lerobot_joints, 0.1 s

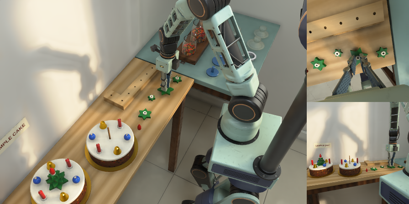R joints 9 27 -28 123 23 34 -41, 364 -215 41, 1 0 -100, -22 -98 0, 15. Torso joints 390. Camera 130 708 1018, 20 -63 -75, -95 -31 1
{"j1.pos": 9.0, "j2.pos": 27.0, "j3.pos": -27.9, "j4.pos": 123.3, "j5.pos": 22.8, "j6.pos": 34.3, "j7.pos": -40.5, "grip.pos": 11, "t1.pos": 389.9}

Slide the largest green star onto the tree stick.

{"j1.pos": 2.0, "j2.pos": 23.0, "j3.pos": -30.0, "j4.pos": 124.1, "j5.pos": 19.5, "j6.pos": 37.1, "j7.pos": -33.0, "grip.pos": 8, "t1.pos": 390.0}
